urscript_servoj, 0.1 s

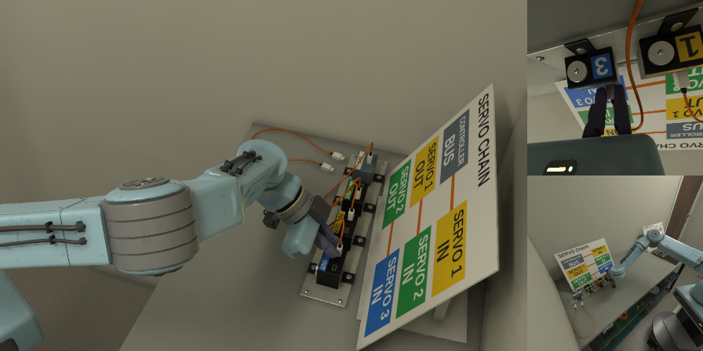R joints 57 73 60 96 -147 83 91, 634 -321 61, 34 -63 -70, 88 47 1, 12. Torso joints 541. Camera 96 -732 855, 49 54 -69, 74 -68 -1
servoj([0.9877, 1.2767, 1.0421, 1.6731, -2.5686, 1.4560, 1.5840])
rq_move(213)
set_torso([0.541])

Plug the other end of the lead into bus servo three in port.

rq_move(177)
